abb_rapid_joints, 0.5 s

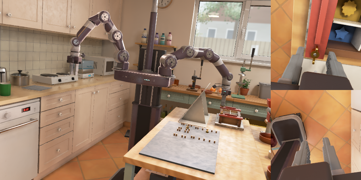R joints 44 23 5 115 1 37 -44, 319 -433 262, 0 0 -100, 0 -100 0, 27. L joints 127 59 19 55 0 47 -38, -252 607 113, 0 0 -100, 100 -2 0, 44. Torso joints 870. Base. Camera 1740 576 486, -92 -34 -18, -36 93 10
T_ROB_R: MoveAbsJ [43.5,23.2,5.4,114.9,0.5,36.6,-43.7], vmax, fine, tool0;
T_ROB_R: g_MoveTo 26.8;
T_ROB_L: MoveAbsJ [126.9,58.8,18.9,55.0,0.2,47.3,-38.3], vmax, fine, tool0;
T_ROB_L: g_MoveTo 44.1;
Set_torso [870.2];
Set_base [0.0,0.0,0.0];

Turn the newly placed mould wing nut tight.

T_ROB_L: MoveAbsJ [126.8,58.7,18.9,55.1,0.2,47.2,23.3], vmax, fine, tool0;
Set_base [-0.1,-0.1,0.0];
